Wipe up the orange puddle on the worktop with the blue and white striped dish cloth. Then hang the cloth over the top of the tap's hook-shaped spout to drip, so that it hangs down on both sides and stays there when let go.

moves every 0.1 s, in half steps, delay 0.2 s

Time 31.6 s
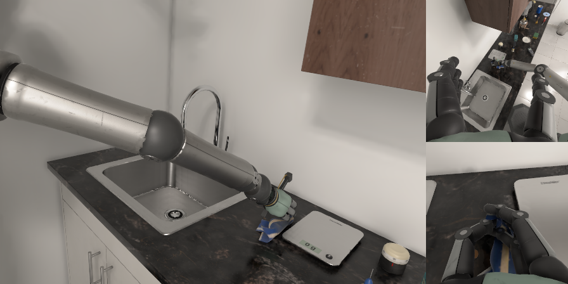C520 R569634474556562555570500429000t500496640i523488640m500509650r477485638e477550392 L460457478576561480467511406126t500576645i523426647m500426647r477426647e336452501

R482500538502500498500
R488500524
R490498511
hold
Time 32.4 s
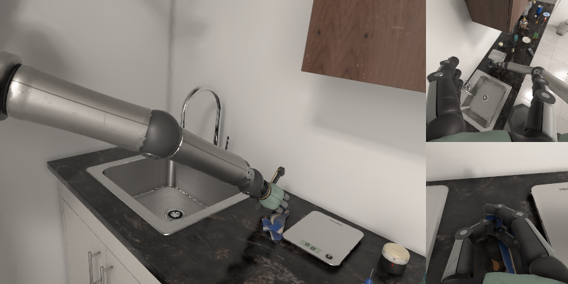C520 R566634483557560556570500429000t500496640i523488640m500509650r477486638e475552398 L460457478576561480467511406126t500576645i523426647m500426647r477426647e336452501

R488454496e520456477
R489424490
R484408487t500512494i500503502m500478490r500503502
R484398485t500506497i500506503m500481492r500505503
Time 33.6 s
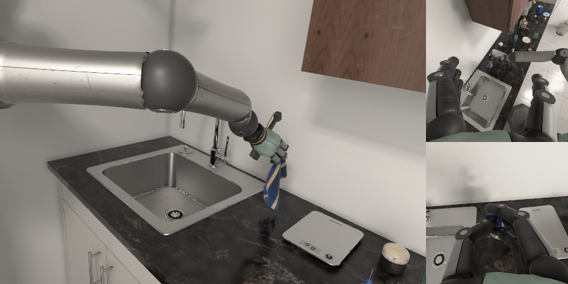C520 R555587481558558557571499429000t500496641i523491641m500509650r477490641e482521373 L460457478576561480467511406126t500576645i523426647m500426647r477426647e336452501

R430430531505498497500m500484493
R432430530505498497500
R432428530505498497500e495468505
R431432529505498497500e496466514
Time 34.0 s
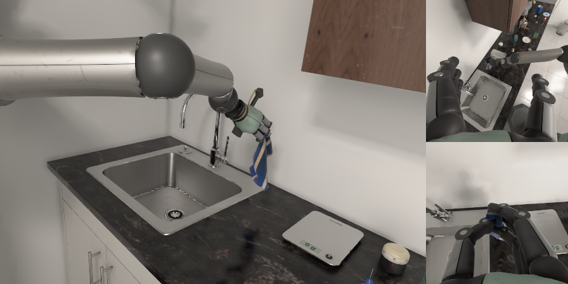C520 R539569488559554560572500430000t500495641i523494643m500509650r477493643e481514370 L460457478576561480467510406126t500576645i523426647m500426647r477426647e336452501

R430430531505498497500
R430428531503498496500
R432430530503496496500
R432430530505498497500
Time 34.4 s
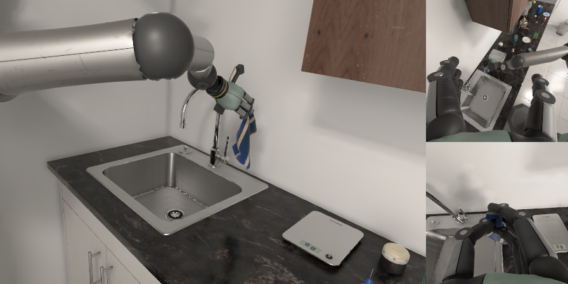C520 R524554494559551563573500432000t500495641i523494643m500509650r477493643e480506373 L460457478576561480467511406126t500576645i523426647m500426647r477426647e336452501

R432432530505498497500
R444442523503498496500
R457456517502498498500
R476476508
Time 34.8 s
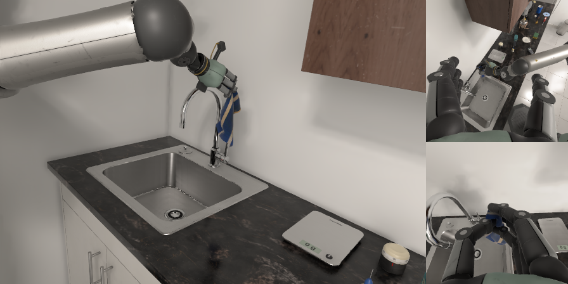C520 R511540500559547565574499433000t500495641i523494643m500509650r477493643e478500377 L460457478576561480467511406126t500576645i523426647m500426647r477426647e336452501

hold
R498498500
hold
hold
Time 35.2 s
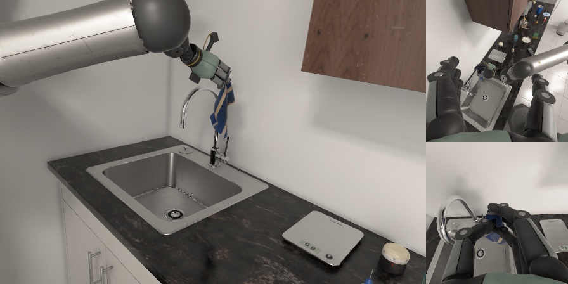C520 R508537501559547566574500433000t500495641i523494643m500509650r477493643e478498379 L460457478577561480467511406126t500576645i523426647m500426647r477426647e336452501

hold
R494498501
hold
hold
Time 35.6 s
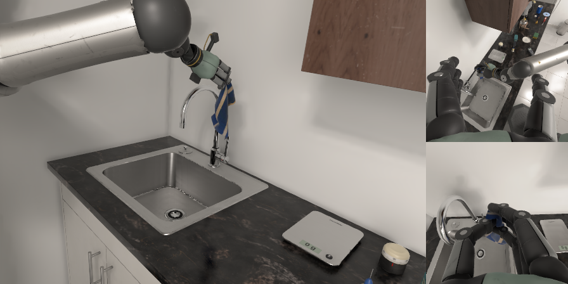C520 R508538501559547566574500433000t500495641i523494643m500509650r477493643e478498379 L460457478576561480467511406126t500576645i523426647m500426647r477426647e336452501

hold
hold
hold
hold
